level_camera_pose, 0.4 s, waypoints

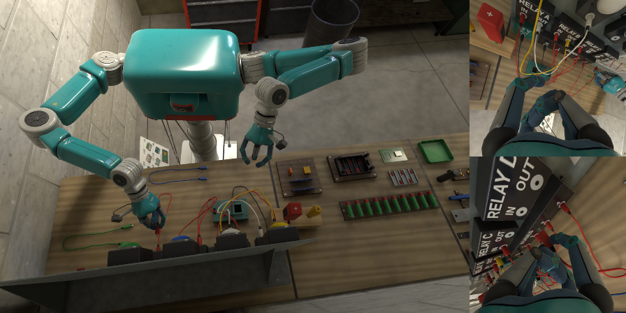R -246 819 124, 26 78 -57, 5 58 81, 0, tips 0 22 80, 13 0 124, 0 -7 98, -9 0 122. L 63 667 288, -18 80 -58, -24 -60 -76, 0, tips 0 -22 80, 15 0 123, 0 7 98, -15 0 123. Base. Camera 1860, 1 91 42, 100 -1 0
R439705281526578443505558581000t500500500i500500500m500500500r500500500 L516667322482580442476440424000t500500500i500500500m500500500r500500500 B500500500

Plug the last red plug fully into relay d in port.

R441705273527577442504559581000t500501505i487500493m500490489r513500492 Lt500499505m500509489
